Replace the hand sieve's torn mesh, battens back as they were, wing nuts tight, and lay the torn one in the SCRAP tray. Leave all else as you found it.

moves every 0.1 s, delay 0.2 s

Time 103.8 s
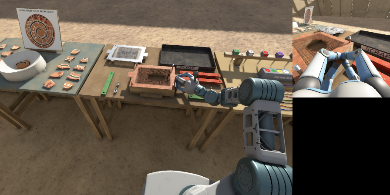C550 R548654420446519582566569528003t500488655i512500655m500510657r490500656e592586328 E509550

R500491500510500509500i465501473m498461465r538501468e505529499
R500490500509500510500m498461465r538501468
R500489499508500509500i465501472m498461465r538501468
R500490499507500508500i465501472m498461465
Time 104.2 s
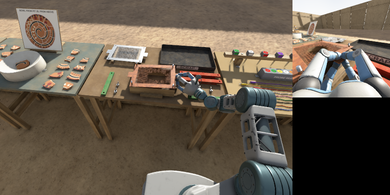C550 R548650420445500583558572539002t500489655i512500655m500509656r490500656e594599329 E509550

R501487500506500508500t499522486i464501471m498461465r538501468
R501484500506500508500i464501471m498462465r538501468e499513490
R500479500505500507500i464501471m498462465r538501468e498507488
R499473499503500506500t499522485i464501471m498461465r538501468e497494491
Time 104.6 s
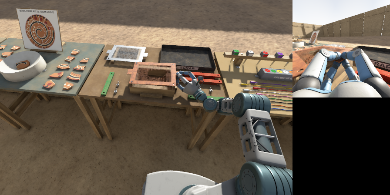C550 R548644420445485582549574546002t500488655i512500656m500509656r490500656e595607327 E509550

R499468500502500505500t499522485i464501471m498462465r538501468
R500471500t499522485i464501471m498461465r538501468
R500480500501500502500t499522485i464501471m498461465r538501468
Rt499522485i464501471m498461465r538501468
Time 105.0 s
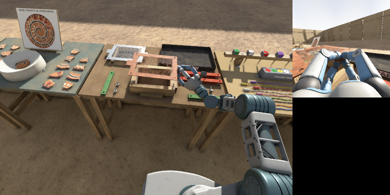C550 R548633420446480582546575548002t500488655i513500656m500509656r490500656e594603325 E509550

Rt499521485i464501471m498461464r538501468
Rt499521486i464501471m498461465r538501468
R500498499501500502500t499521486i464501471m498461465r538501468
Rt499521486i464501471m498461465r538501468
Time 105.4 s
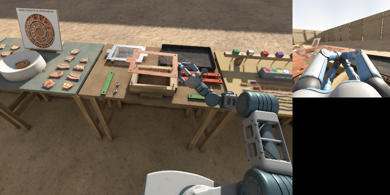C550 R548630420446480582546574548002t500488655i513500656m500509656r490500656e594599324 E509550

R500499500t499521486i464501471m498461465r538501468
Rt499521486i464501471m498461464r538501468
Rt499521486i464501471m498461464r538501468
Rt499521486i464501471m497461464r538501468
Rt499521486i464501471m497461464r538501468
Rt499521486i464501471m497461464r538501468
Rt499521486i464501471m497461464r538501468
Rt499521486i464501471m497461464r538501468
Rt499521486i464501471m497461464r538501468
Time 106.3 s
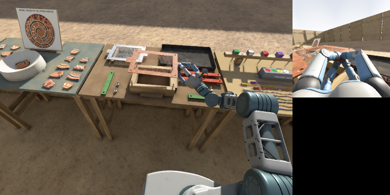C550 R548630420446479582546574549002t500488655i513500656m500509656r490500656e594599324 E509550

Rt499521486i464502471m497461464r538501468
Rt499521486i464502471m497461464r538501468 B503500500
Rt499521486i464502471m497461464r538501468 B511500500
R500499501t499521486i464502471m497461464r538501468 B523500500
Rt499521487i464502472m497461464r538502468 B535500500
Rt499521487i464502472m497461464r538502468 B545500500
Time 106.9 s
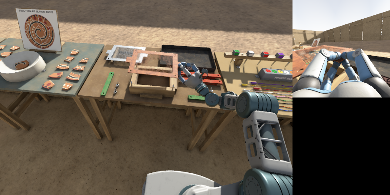C550 R548629420446479582546574549002t500488655i513500656m500509656r490500656e594599324 E509550

Rt499521487i465502472m497461464r538502468 B553500500
Rt499521486i464502471m497461464r538502468 B559500500
Rt499521486i464502471m497461464r538502468 B562500500
Rt499521486i465502471m497461463r538502468 B563500501
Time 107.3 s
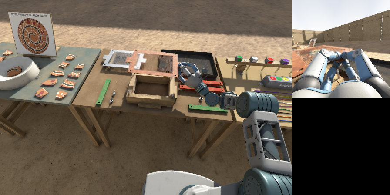C550 R548629420446479582546574549002t500488655i513500656m500509656r490500656e594599324 E509550

Rt499520487i465502472m497461464r538502468 B562500501
Rt499520487i465502472m497461464r538502468 B559500500
Rt499520487i465502472m497461464r538502468 B553500500
Rt499520487i465502472m497461464r538502468 B544500500
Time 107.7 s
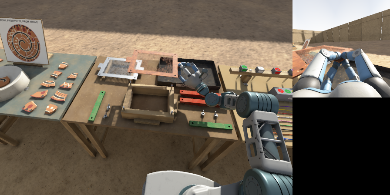C550 R548630420446479582546574549002t500488655i513500656m500509656r490500656e593599321 E509550

Rt499520487i465502472m497461464r538502468 B534500500
R499498498t499520487i465502472m497461464r538502468 B523500500
Rt499520487i465502472m497461464r538502468 B512500500
Rt499520487i465502472m497461464r538502468
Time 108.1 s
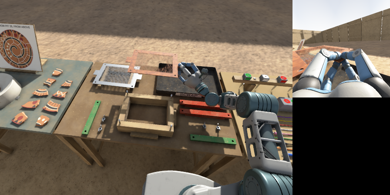C550 R548630420446479582546574549002t500488655i513500656m500509656r490500656e594599323 E509550

Rt499520487i465502472m497461464r538502468
Rt499520487i465502472m497461463r538502468
Rt499520487i465502472m497461463r538502468
Rt499520487i465502472m497461463r538502468
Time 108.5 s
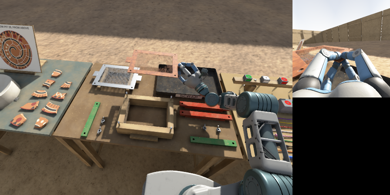C550 R548629420446479582546574549002t500488655i513500656m500509656r490500656e594599324 E509550

Rt499520487i465502472m497461463r538502468
Rt499520487i465502472m497461463r538502468
Rt499520487i465502472m497461463r538502468
Rt499520487i465502472m496461463r538502468
Rt499520487i465502472m496461463r538502468
R505500499500500501500t499520487i465502472m496461463r538502468
R519501498500500500500t499520487i465502472m496461463r538502468
R535502497499500498500t499520487i465502472m496461463r538502468
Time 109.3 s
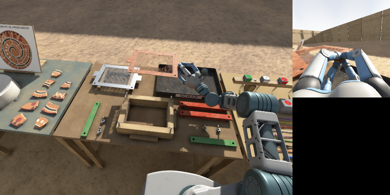C550 R549630420446479582546574549002t500488655i513500656m500509656r490500656e594599324 E509550

R546503497499500497500t499520487i465502472m496461463r538502468
R550504496499500496500t499520487i465502472m496461463r538502468
R550504496499500496500t499520487i465502472m496461463r538502468
R550504496499501496500t499519487i465502472m496461463r538502468
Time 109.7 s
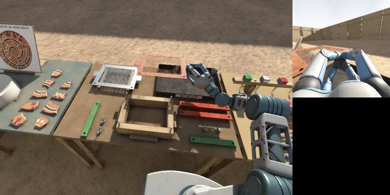C550 R563631419445483582550572548002t500488655i513500656m500509656r490500656e602600321 E509550

R550504496499500497500t499519488i465502472m496461463r539502468e526510487
R550504496498500496500t499519488i465502472m496461463r538502468e525511486
R550504495498500496500t499519488i465502472m496461463r538502468
R544504496499500495500t499519488i465502472m496461463r539502468
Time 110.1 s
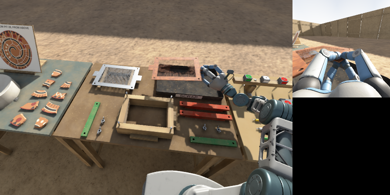C550 R585633417445489583555569546002t500488655i513500656m500509656r490500656e614602316 E509550

R527508498499500491500t499519488i465502472m496460463r538502468
R511510500498501488500t499519488i465502472m496461463r539502468
R497510501498501490500t498519488i465502472m496460463r538502468
R490509501499500494500t498519488i465502472m496460463r538502468
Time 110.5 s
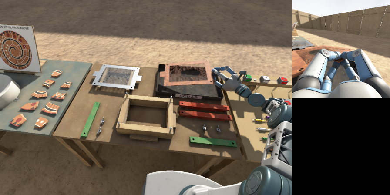C550 R600637416444499583564562545002t500488655i513500656m500509656r490500656e622606312 E509550

R489510501500500498500t498519488i465502472m496460463r539502468
R492509501498500498500t499513492i476502483m497471478r527502481
R496506502490500496500t500503499i494500497m499493496r507500497
R498503502483500494500t500498500i502500500m500501500r498500500
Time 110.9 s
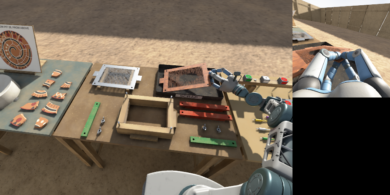C550 R597641417444506583570557543002t500488655i513500656m500509656r490500656e620604312 E509550

R500506502478501491500t500497500i504500500m500503500r496500500e488466497
R502511502477501489500t500493500i507500500m500508500r492500500
R502513503477501488500t500482501i517500501m500519500r482500500
R502514504477501488500t500486501i516500501m500521500r481500500
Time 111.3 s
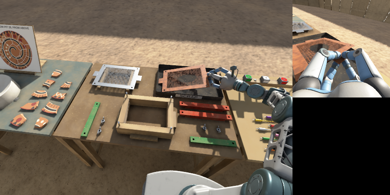C550 R596645418447532578577557528009t500485656i516500656m500513657r486500657e617593312 E509550

R501514504479501487500t500491501i510500501r482500500
R500513504481501487500m500505500r489500499
R499513504483500488500m500499501
R499513505484500490500r499500500
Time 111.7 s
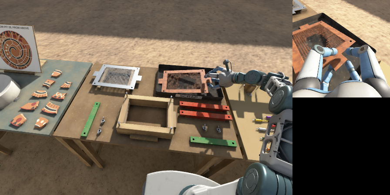C550 R598652418457563564587549511043t500471657i530500657m500533657r465500657e611585316 E509550

R499512504487501491500r503500500
R498510504489500492500m500499500r505500500
R498509503492500494500r507500500
R499508503494500496500r508500500
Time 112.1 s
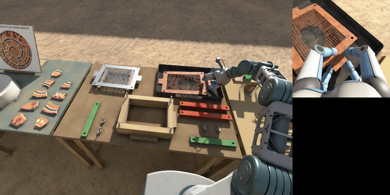C550 R597658419467581549593537501042t500470657i531500657m500531658r461500657e605583323 E509550

R499505502496500497500r506500500
R499502502497500498500m500499500
hold
hold
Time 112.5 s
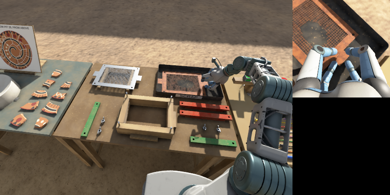C550 R597661420471586542595532499042t500470657i531500657m500531658r469500657e602584327 E509550

hold
R500500493
R498500486e501494485
R498499481
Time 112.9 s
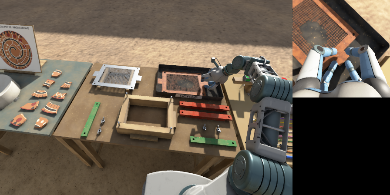C550 R597661420472587541595532498041t500470657i531500657m500530658r469500657e601584327 E509550

R498499482
R497496484
R496490486
R494475489
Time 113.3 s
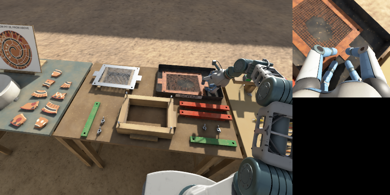C550 R596660413472587541595531498041t500470657i531500657m500530658r470500657e601581322 E509550

R491461494
R490455496
R490458496
R494474497
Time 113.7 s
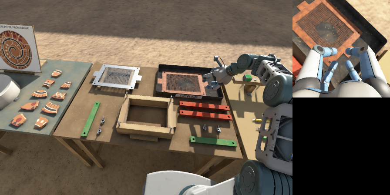C550 R593646409472587542595531498041t500470657i531500657m500530658r470500657e599571315 E509550

R498491499
hold
hold
hold
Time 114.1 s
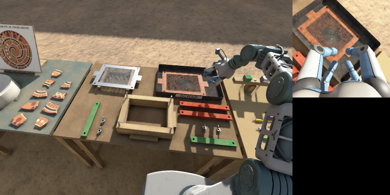C550 R591639408472587541595531498041t500470657i531500657m500530658r470500657e598568314 E509550

hold
hold
R499500501
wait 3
R483500501501501501500t500504500i495500500m500495500r504500500e493498497
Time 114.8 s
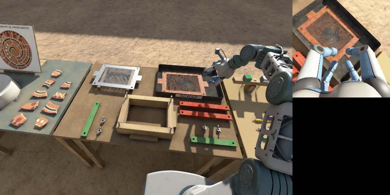C550 R591639409472587541595532498041t500470657i531500657m500530658r470500657e598569314 E509550

R465501504502502501500e484496496
R449501505502502501500t500504500m500495500e477495498
R442502506502503502500t500504500i495500500m500495500r504500500
R439502507502503502500t500504500i496500500r504500500
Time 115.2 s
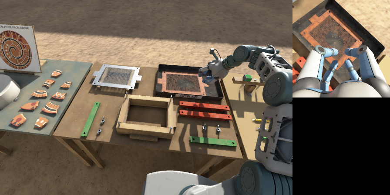C550 R581639410472586543594533497034t500474657i527500657m500526658r473500657e595568314 E509550

R438502507502503502500
R438502507502503502500t500502499i496500499m500495498r503500499
R439502506502503503500t500506497i489500495m500489495r510500496
R438502506502502503500t500501500i498500499m500497499r502500500e472503505
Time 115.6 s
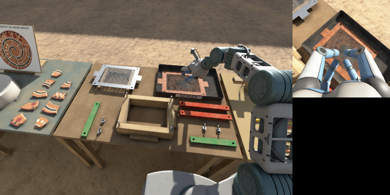C550 R555641412471584546593536494026t500478657i523500657m500522658r476500657e583565314 E509550

R438501507502502502500t500504499i494500498m500494498r506500498
R439501507502503502500t500506498i492500496m500492496r509500496
R438502507502503502500t500497501i505500502m500506502r497500502
R438503507503503502500t500495502
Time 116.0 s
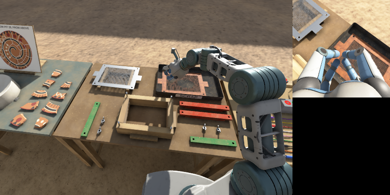C550 R529641415469581550592539492015t500482656i516500655m500515655r482500655e570566317 E509550

R439502507503503502500
R441502506502502503500i504500502e468512510
R445501506502502503500
R455502504502502502500
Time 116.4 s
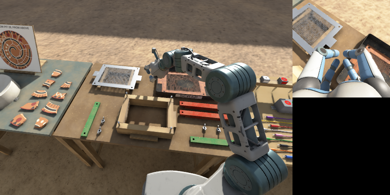C550 R503642418469579553590543489024t500478657i521500657m500521657r479500657e556568322 E509550

R465501503
R481501502501501500500
hold
R500499500
